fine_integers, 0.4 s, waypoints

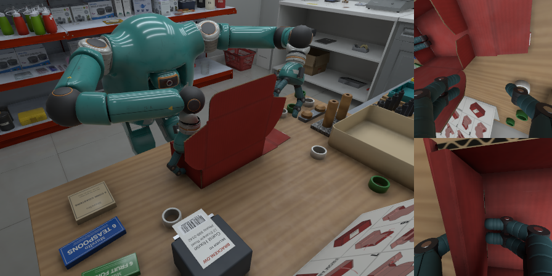R 512 -149 802, 2 -14 -99, -1 99 -15, 5, tips 0 -13 127, 12 10 128, -12 10 129. L 574 190 932, 32 -49 -81, 28 87 -41, 74, tips 0 45 145, 12 -45 146, -12 -46 146. Base. Camera 1023 -424 1335, -67 47 -58, 58 82 -2
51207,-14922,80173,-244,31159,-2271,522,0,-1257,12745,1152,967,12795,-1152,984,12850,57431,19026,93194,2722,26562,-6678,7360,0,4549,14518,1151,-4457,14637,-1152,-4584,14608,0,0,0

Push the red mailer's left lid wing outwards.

51175,-15044,78895,-250,31231,-2531,0,0,-340,12389,1152,504,12738,-1151,425,12615,53657,20611,91267,-2937,27428,-7704,6574,0,4171,14376,1151,-4083,14497,-1152,-4102,14467,-6,8,4
